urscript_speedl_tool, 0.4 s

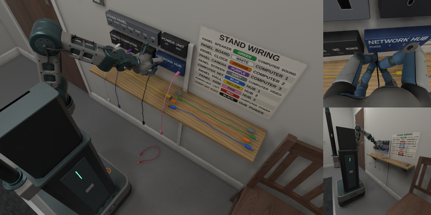R -40 768 859, 50 64 58, 25 54 -80, 7, tips 0 -13 158, 21 0 124, 0 13 160, -16 0 159. Base. Camera 1693, 0 80 61, 100 0 0

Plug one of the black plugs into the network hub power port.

speedl(in_tool([0.007, -0.009, 0.011, 0.00, 0.00, 0.00]), a=5)
rq_move(255)
set_thumb([0.000, 0.000, 0.000])
set_index([0.000, 0.000, 0.000])
set_middle([0.000, 0.000, 0.000])
set_ring([0.000, 0.000, 0.000])
set_base([0.000, 0.000, 0.000])
